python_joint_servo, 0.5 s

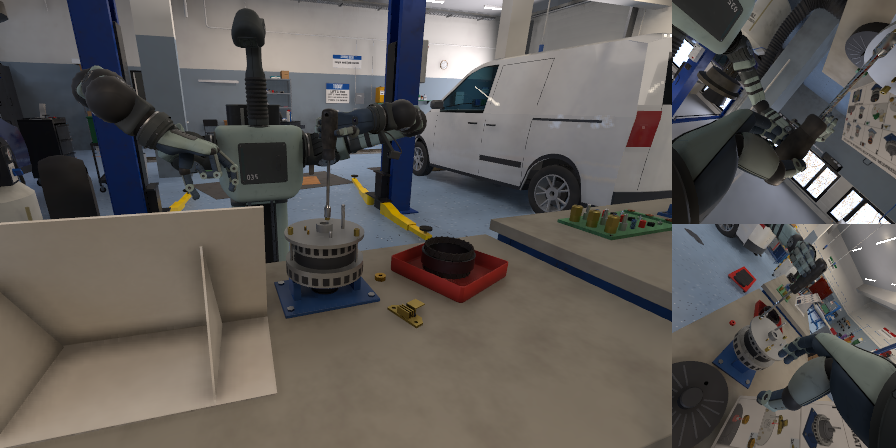R joints 135 35 43 77 8 -62 -83, 551 -139 242, 3 21 -98, 11 97 22, 53, tips 13 7 104, 20 72 105, 6 72 106, -8 34 55. L joints 127 62 64 106 -7 -44 -163, 499 97 333, 68 -73 -7, 74 67 9, 26, tips 13 -17 104, 16 -56 105, 4 -55 105, -10 -54 102. Torso joints 620. Base. Camera 1192 -116 384, -90 30 -33, 31 95 1
right.servo_j([2.356, 0.611, 0.746, 1.340, 0.148, -1.081, -1.454])
right.gripper.move(0.053)
right.move_thumb(0.013, 0.007, 0.104)
right.move_index(0.020, 0.072, 0.105)
right.move_middle(0.006, 0.072, 0.106)
right.move_ring(-0.008, 0.034, 0.055)
left.servo_j([2.220, 1.074, 1.108, 1.845, -0.115, -0.773, -2.842])
left.gripper.move(0.026)
left.move_thumb(0.013, -0.017, 0.104)
left.move_index(0.016, -0.056, 0.105)
left.move_middle(0.004, -0.055, 0.105)
left.move_ring(-0.010, -0.054, 0.102)
torso.move(0.620)
base.move(0.000, 0.000, 0.000)

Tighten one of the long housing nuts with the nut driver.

right.servo_j([2.357, 0.612, 0.745, 1.342, 0.148, -1.080, -1.454])
right.move_index(0.020, 0.073, 0.105)
right.move_middle(0.005, 0.072, 0.105)
right.move_ring(-0.009, 0.034, 0.055)
left.servo_j([2.149, 1.018, 1.141, 1.720, -0.205, -0.961, -2.810])
left.gripper.move(0.011)
left.move_thumb(0.012, -0.051, 0.091)
left.move_index(0.017, -0.034, 0.097)
left.move_middle(0.004, -0.047, 0.102)
left.move_ring(-0.010, -0.049, 0.100)
